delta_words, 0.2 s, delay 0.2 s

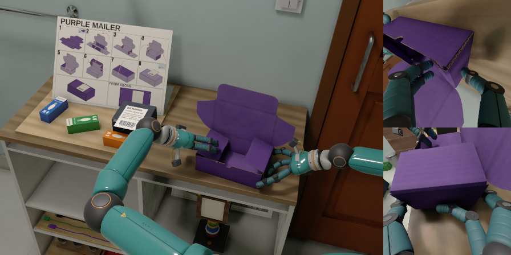R 270 967 962, -79 53 30, 39 6 92, 92, tips 0 -85 139, 12 61 146, -12 -13 130. L 81 933 1010, 73 59 35, -67 52 52, 51, tips 0 34 146, 12 -34 146, -12 -34 147. Base. Camera 995, 2 64 76, 100 -4 0

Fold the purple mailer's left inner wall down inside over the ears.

R left 1 tipaway 0 close 15t500504502i500492501m500501501 L right 2 down 4 away 4 tipnear 14 cw 7 tipleft 5 close 2t500498500i500500500m500500500 B500500500
